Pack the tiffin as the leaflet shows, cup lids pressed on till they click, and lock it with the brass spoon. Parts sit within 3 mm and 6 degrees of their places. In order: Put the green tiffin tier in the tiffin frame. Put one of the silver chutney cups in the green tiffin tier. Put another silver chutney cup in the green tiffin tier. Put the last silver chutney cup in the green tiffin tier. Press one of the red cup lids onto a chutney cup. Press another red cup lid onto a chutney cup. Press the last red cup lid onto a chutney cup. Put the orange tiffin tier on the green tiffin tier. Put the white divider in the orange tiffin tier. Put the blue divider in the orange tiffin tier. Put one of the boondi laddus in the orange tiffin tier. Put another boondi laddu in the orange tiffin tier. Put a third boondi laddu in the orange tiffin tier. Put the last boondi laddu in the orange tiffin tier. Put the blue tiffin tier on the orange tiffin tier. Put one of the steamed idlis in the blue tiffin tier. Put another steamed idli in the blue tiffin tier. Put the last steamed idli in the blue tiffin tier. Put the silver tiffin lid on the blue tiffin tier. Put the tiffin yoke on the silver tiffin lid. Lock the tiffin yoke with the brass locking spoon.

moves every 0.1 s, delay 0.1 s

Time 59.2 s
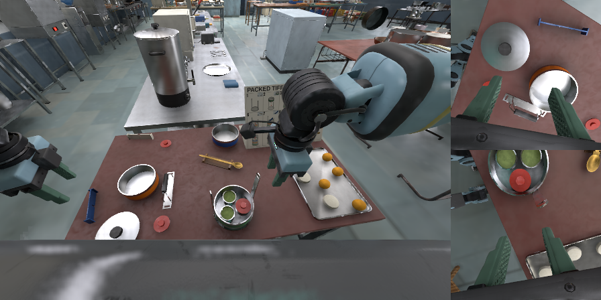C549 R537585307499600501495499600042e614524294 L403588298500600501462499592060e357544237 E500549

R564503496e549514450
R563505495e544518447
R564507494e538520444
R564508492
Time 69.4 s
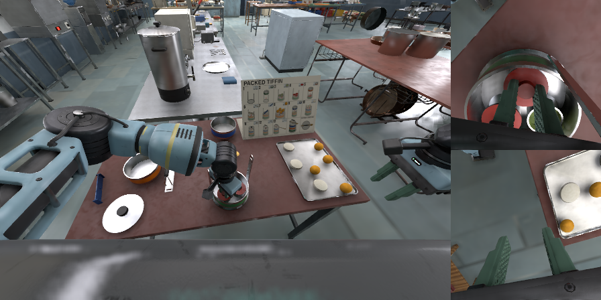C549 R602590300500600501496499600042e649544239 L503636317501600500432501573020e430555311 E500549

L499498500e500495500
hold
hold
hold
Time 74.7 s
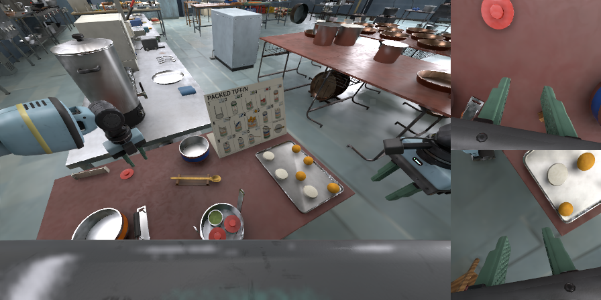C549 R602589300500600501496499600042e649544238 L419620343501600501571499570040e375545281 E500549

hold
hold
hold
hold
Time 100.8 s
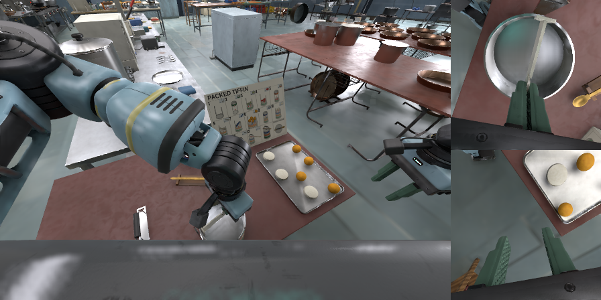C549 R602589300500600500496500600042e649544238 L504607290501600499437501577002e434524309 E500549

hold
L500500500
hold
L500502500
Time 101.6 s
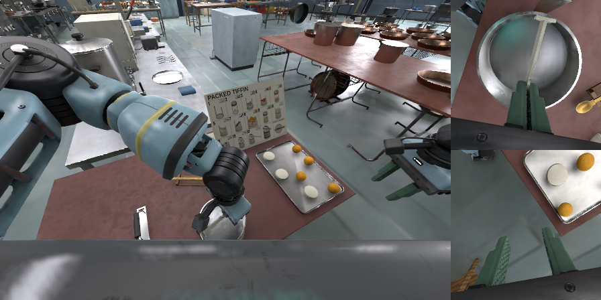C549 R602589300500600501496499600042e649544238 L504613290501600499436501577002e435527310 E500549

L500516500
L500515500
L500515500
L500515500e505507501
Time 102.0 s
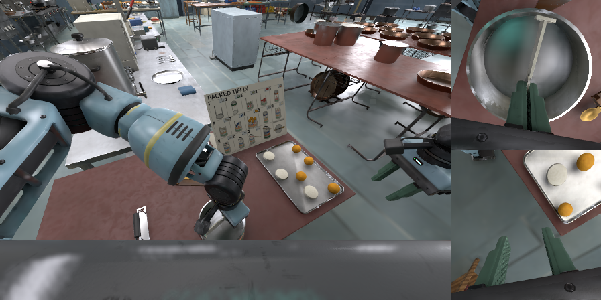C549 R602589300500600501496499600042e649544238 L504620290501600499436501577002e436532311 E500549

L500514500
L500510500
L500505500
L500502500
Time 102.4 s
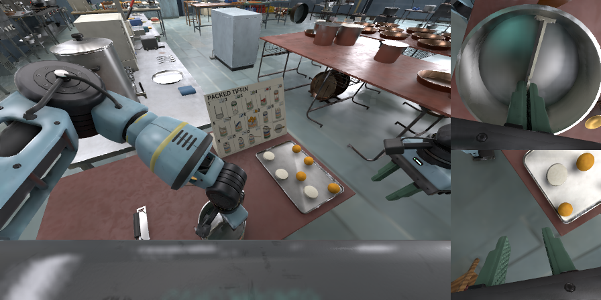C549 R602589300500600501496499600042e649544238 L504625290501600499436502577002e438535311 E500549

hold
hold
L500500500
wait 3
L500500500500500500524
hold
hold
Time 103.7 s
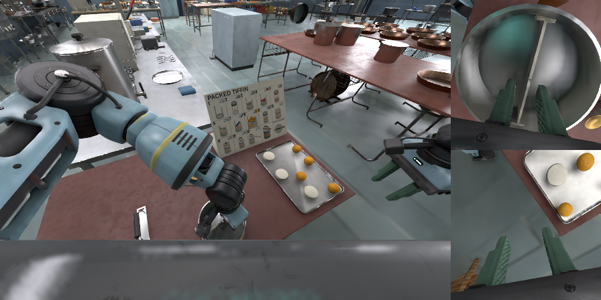C549 R602589300500600501496499600042e649544238 L504625290501600499436502577026e438535311 E500549

L500478500500499500500
L499473501500498500500
L493479503500493500500
L484487506500487500500
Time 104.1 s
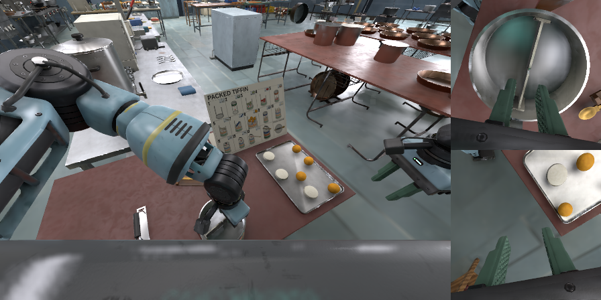C549 R602589300500600501496499600042e649544238 L504617291501600499435501576026e435530310 E500549

L468493511500482500500e466490494
L454495515500480500500e452491489
L445498514500480500500e443495484
L441499512500481500500e439498478
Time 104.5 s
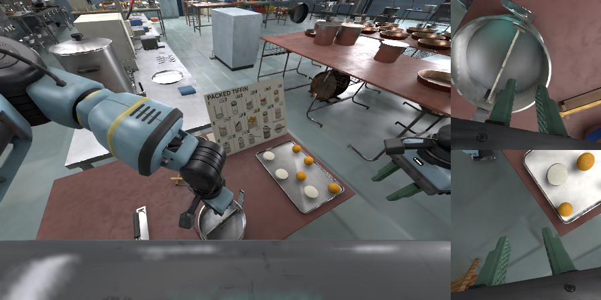C549 R602589300500600501496499600042e649544238 L494613294501600500421501561026e420526307 E500549

L439501508499482501500e439501473
L438502505500482501500e439502466
L438503501500483500500e443505460
L439504499500483500500e445508454
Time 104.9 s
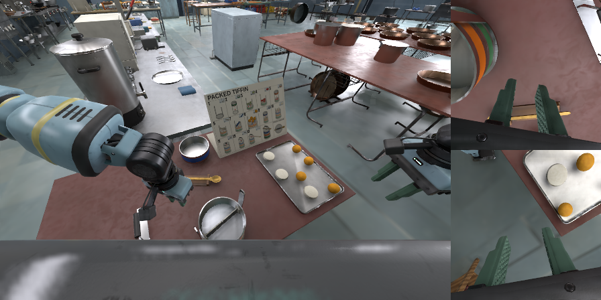C549 R602589300500600501496499600042e649544238 L464613299501600500405501532026e393526295 E500549

L439505495500484501500e447513448
L439505492500484501500e451515441
L440507487500484501500e458521436
L440506484500484501500
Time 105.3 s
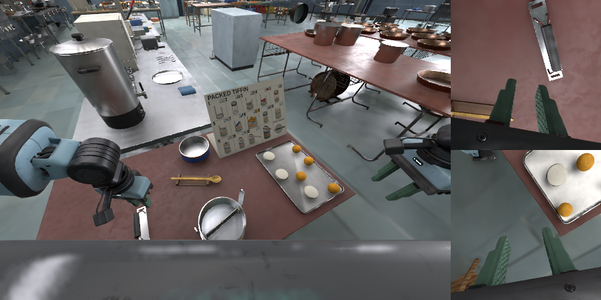C549 R602589300500600500496499600042e649544238 L438615298502600500400502507026e370531271 E500549

L443506481500485501500
L447508479500486501500
L448508476500486501500e491537424
L446508473499485501500e500528424
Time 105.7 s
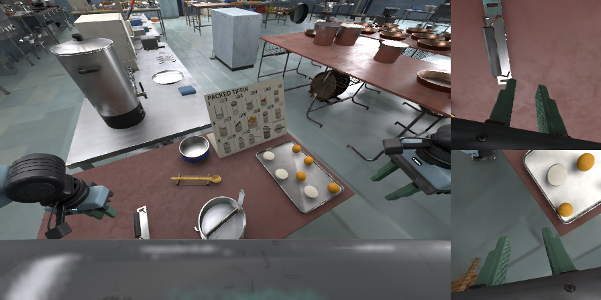C549 R602589300500600501496499600042e649544238 L413618290501600501401502484026e357546238 E500549

Re500499500 L445509468499484501500e509519426
L448509465500484501500e516516431
L451510461500484502500e521512434
L454509460500484501500e525509441
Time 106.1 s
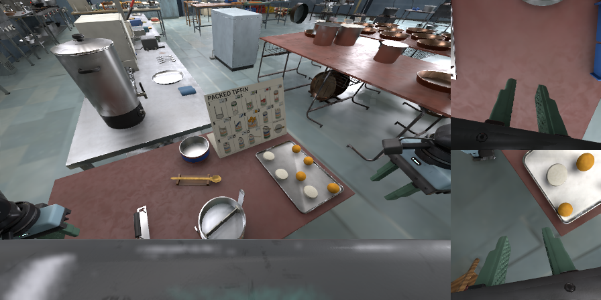C549 R602590300500600500496499600042e649544238 L389622277501600501408501461026e361557205 E500549

L460509460499485501500e525506451
L467509463499486501500e524505459
L476506472500488501500
L486504482500490500500
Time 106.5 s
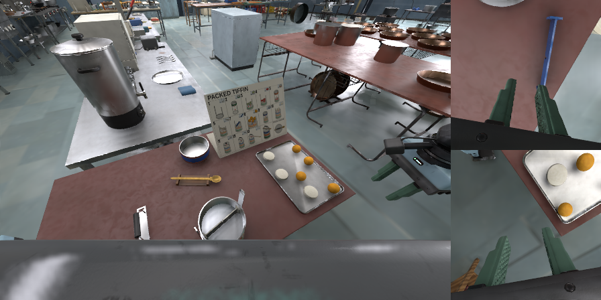C549 R602589300500600501496499600042e649544238 L373625261500600501418500443026e372560182 E500549

L494502491500494500500
L498501497
hold
hold
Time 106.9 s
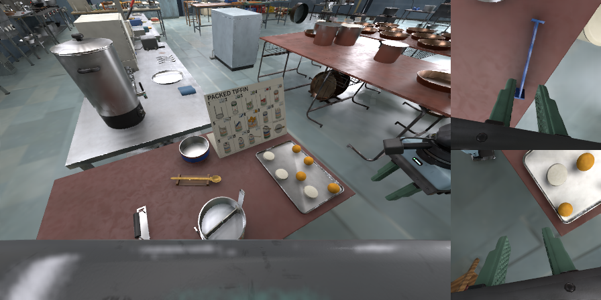C549 R602589300500600501496499600042e649544238 L368626254499600501426501433026e375560177 E500549

L500508500
L500518501500499500500
L500526502e497506506
L500529502e497508507
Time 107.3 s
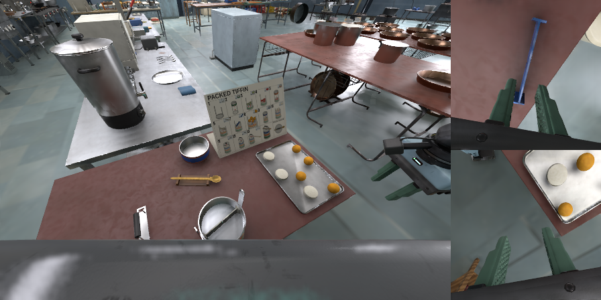C549 R602589300500600501496499600042e649544238 L367632255499600501426500433026e374560178 E500549

L500524501e498507505
L500517500
L500509499
hold
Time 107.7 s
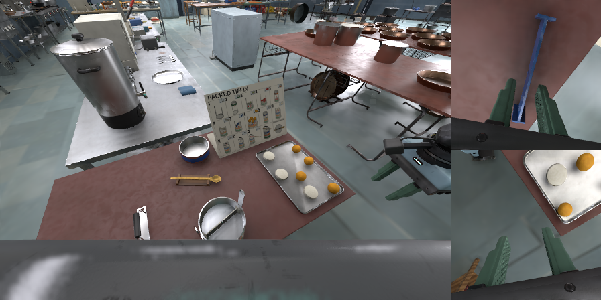C549 R602589300500600501496499600042e649544238 L367641255500600501426501433026e373563181 E500549

hold
L500499500500500500474
hold
hold
hold
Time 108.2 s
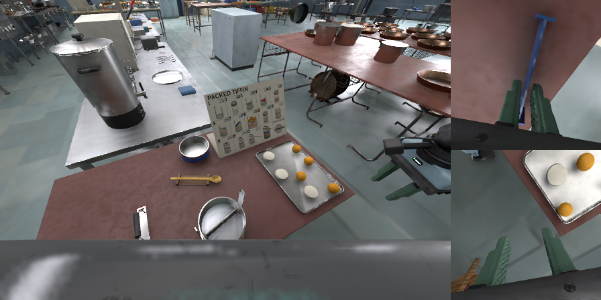C549 R602589300500600501496499600042e649544238 L367641255500600502426501433006e373563181 E500549

L500499500
L500492500
L501485501
L503479503e500496499
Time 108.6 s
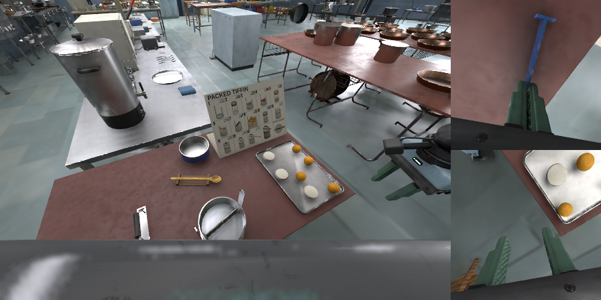C549 R602589300500600501496499600042e649544238 L367640255500600502426501433002e374562180 E500549

L507476508e498499504
L516478519e491500513
L526482530e482499529
L535483537e477498540
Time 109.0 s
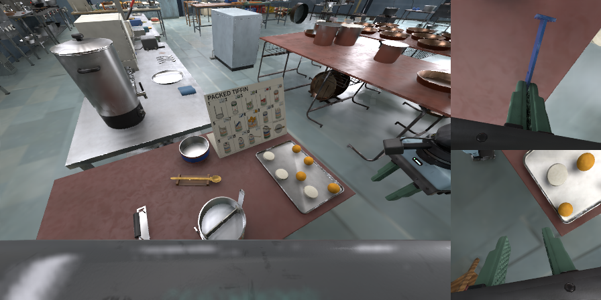C549 R602589300500600501496499600042e649544238 L371630259499600502426501433002e372561182 E500549

L541483540e475496548
L544483539500501500500e475488557
L546483538e477477566
L549486535e482472572
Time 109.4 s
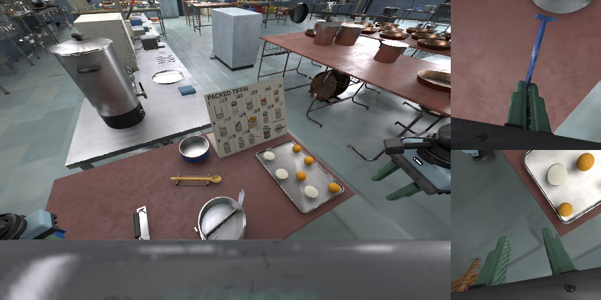C549 R602589300500600501496499600042e649544238 L386624274499600501426500433002e361558204 E500549

L551486534
L553487531
L554487529500501499500
L556488525
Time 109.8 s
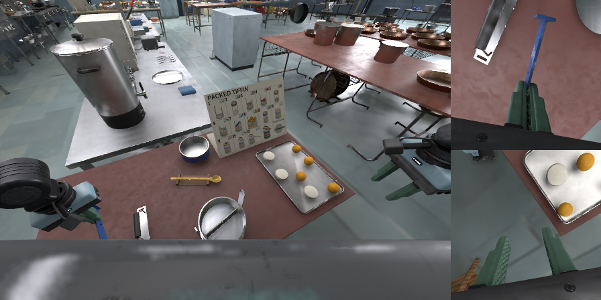C549 R602589300500600501496499600042e649544238 L411617290499600501425500433002e357547237 E500549

L557489522
L558490519e532482567
L560491515e538483563
L561492510500501499500e544487558
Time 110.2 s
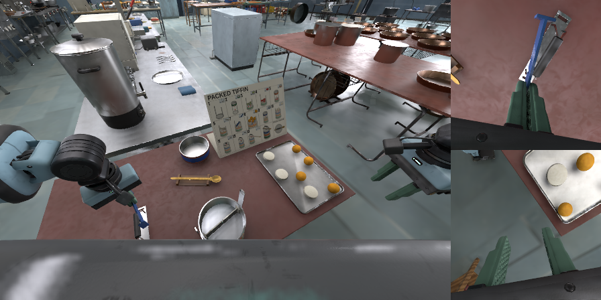C549 R602589300500600501496499600042e649544238 L436612300500600500425500434002e368538270 E500549

L562494506e548491552
L561495501e553493546
L561497496e557494541
L561499490500501500500
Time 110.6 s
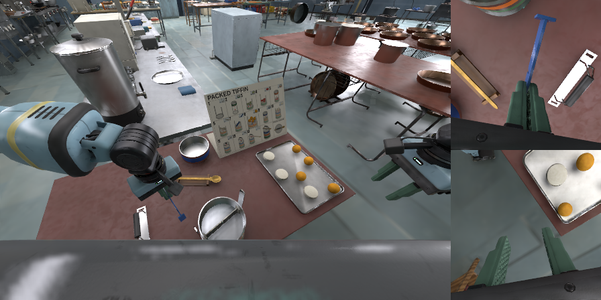C549 R602589300500600501496499600042e649544238 L463609302500600500424500435002e389533294 E500549

L559499486
L552500482500501499500
L542502481500501499500
L529502484e533500508
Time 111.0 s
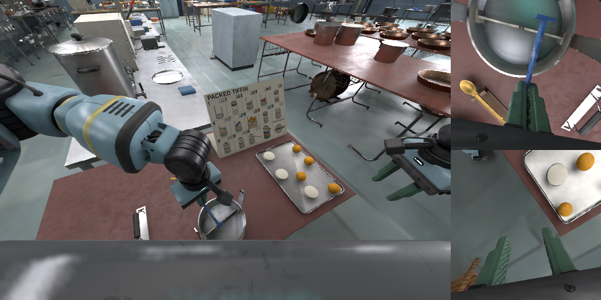C549 R602589300500600501496499600042e649544238 L489609296500600499423500436002e415533307 E500549

L517502489
L508501495
hold
hold
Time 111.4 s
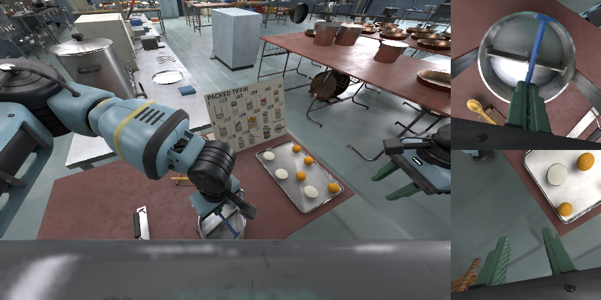C549 R602589300500600501496499600042e649544238 L498610291501600499423500436002e425534310 E500549

hold
L500507501
L501514502500501500500
L501516501
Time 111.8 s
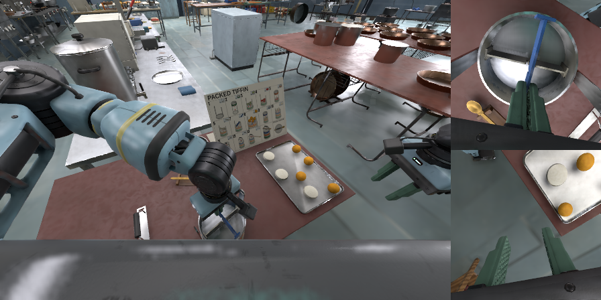C549 R602589300500600501496499600042e649544238 L498612291501600499423500436002e425534310 E500549

L500515501
L500516501
L500516500
L500515500
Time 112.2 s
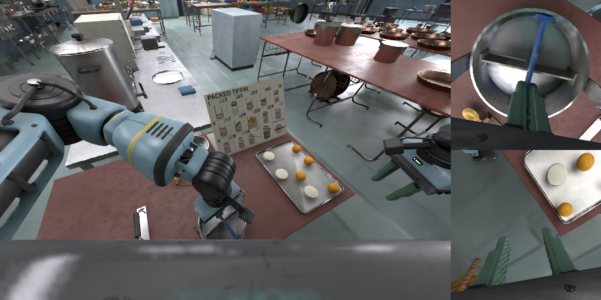C549 R602589300500600501496499600042e649544238 L498619292501600499423500437002e426539311 E500549

L500515500
L500513500
L500510500e502503501
L500506500
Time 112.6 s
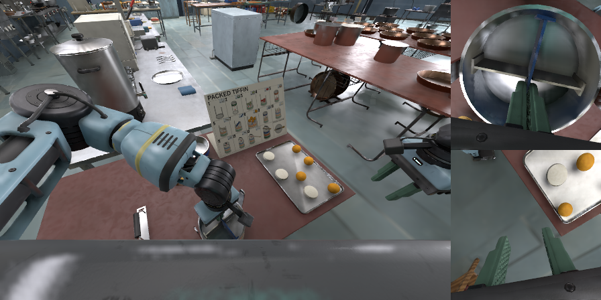C549 R602589300500600501496499600042e649544238 L498625292501600499423500436002e427544311 E500549

L500502500
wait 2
L500501499
L499500499
hold
L499500499
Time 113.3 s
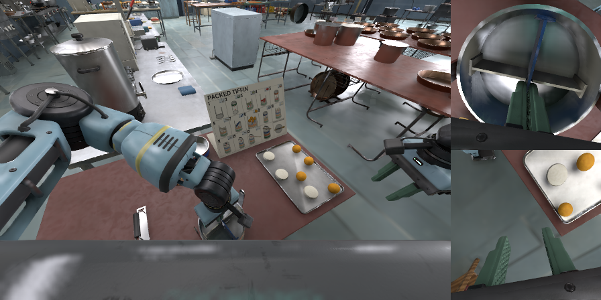C549 R602589300500600501496499600042e649544238 L498625291501600499423500436002e427543311 E500549

L499501499
hold
L500501499500500500500
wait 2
R502505503500501499514 L500501500500500500540
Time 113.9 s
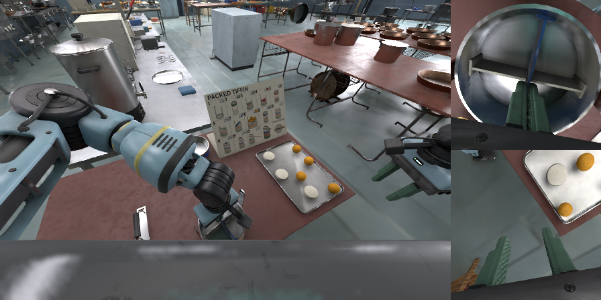C549 R602589300500600501496499600042e649544238 L498625291501600499423501436002e427543311 E500549

R503512508501502498500 L500501500500500500540
R505520514502502497500 L500501500500500500540
R508527520502503496500 L500499500500500500531
R509535525502504496500 L500491500
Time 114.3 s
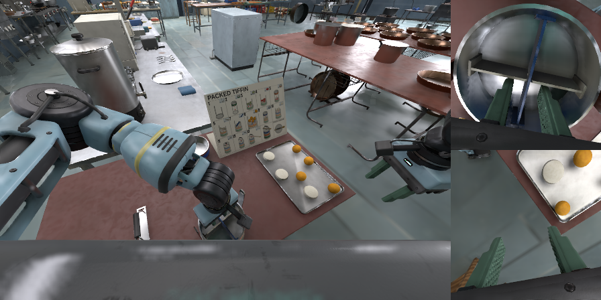C549 R604594303503600502498498600056e649544240 L498625291501600499423501436039e427544311 E500549

R511541529502504496500 L500482501
R512543530502503495500 L498475501
R511542530502503495500 L493471502
R509537526502504496500e491502528 L480473504
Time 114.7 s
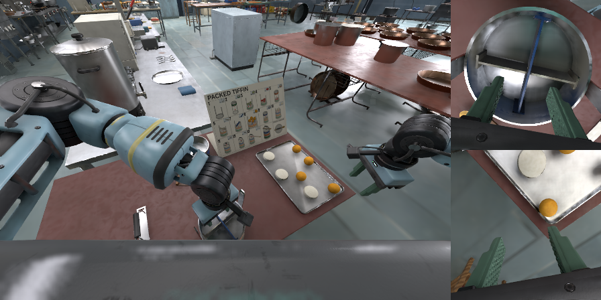C549 R608611315509599504503496600056e647545250 L498618291501600499423501436056e426539310 E500549

R508531521502503496500 L465479508
R506521515502502496500 L450482510e445485480
R503514509501502497500 L441482510e437487471
R501505505 L438482509e435491462
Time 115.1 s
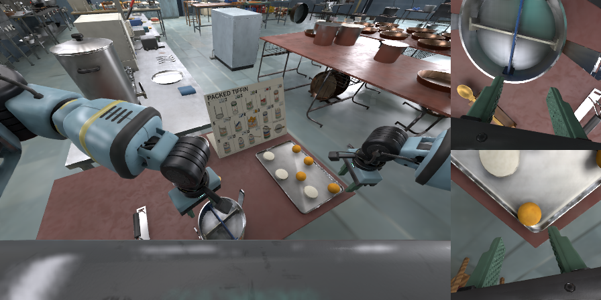C549 R612625324515599505507494600056e643546260 L486609294501600500423501437056e408532305 E500549

R501501502 L438483508e437495455
R500501500501500500500 L437484507e441499449
L437485506e445505444
R500499500 L436485504e454509441
